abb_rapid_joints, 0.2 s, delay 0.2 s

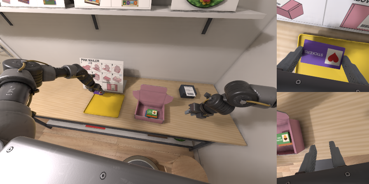R joints 92 49 -108 124 -60 -19 -21, 475 -252 162, 26 20 -95, 4 -98 -20, 29. L joints 87 49 -122 74 -44 1 -64, 604 481 68, 26 -1 -97, -3 -100 0, 87. Torso joints 808. Base. Head 11 49. Camera 127 15 701, 65 13 -75, 19 -98 0
T_ROB_R: MoveAbsJ [92.0,49.1,-107.5,124.1,-59.8,-18.7,-20.6], vmax, fine, tool0;
T_ROB_R: g_MoveTo 29.5;
T_ROB_L: MoveAbsJ [87.5,49.5,-121.5,74.0,-43.7,0.7,-63.7], vmax, fine, tool0;
T_ROB_L: g_MoveTo 87.4;
Set_torso [807.7];
Set_base [0.0,0.0,0.0];
Set_head [11.2,48.7];

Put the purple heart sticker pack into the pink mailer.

T_ROB_R: MoveAbsJ [92.0,49.2,-107.5,124.2,-59.8,-18.8,-20.6], vmax, fine, tool0;
T_ROB_L: MoveAbsJ [91.8,51.1,-120.6,78.6,-48.2,-0.3,-62.1], vmax, fine, tool0;
T_ROB_L: g_MoveTo 77.6;
